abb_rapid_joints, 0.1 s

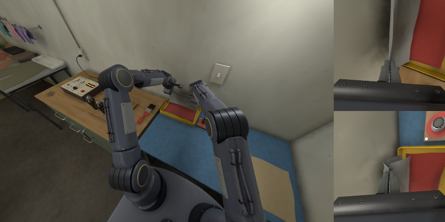R joints -47 69 -29 54 -13 43 132, 664 121 993, 57 0 -82, -82 0 -57, 2. L joints 17 37 13 80 -39 30 -77, 664 315 994, 57 0 -82, -82 -1 -57, 2. Torso joints 528. Base. Camera 43 39 1539, 58 31 -76, 47 -88 0
T_ROB_R: MoveAbsJ [-47.3,68.8,-28.8,53.9,-12.9,43.0,132.1], vmax, fine, tool0;
T_ROB_R: g_MoveTo 2.2;
T_ROB_L: MoveAbsJ [16.6,36.8,12.7,80.3,-38.8,30.2,-76.7], vmax, fine, tool0;
T_ROB_L: g_MoveTo 2.2;
Set_torso [528.4];
Set_base [0.0,0.0,0.0];

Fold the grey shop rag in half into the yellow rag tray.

T_ROB_R: MoveAbsJ [-46.9,70.2,-29.7,52.6,-13.4,41.4,132.7], vmax, fine, tool0;
T_ROB_R: g_MoveTo 0.0;
T_ROB_L: MoveAbsJ [15.9,38.1,11.5,79.5,-40.1,27.7,-75.8], vmax, fine, tool0;
T_ROB_L: g_MoveTo 0.0;
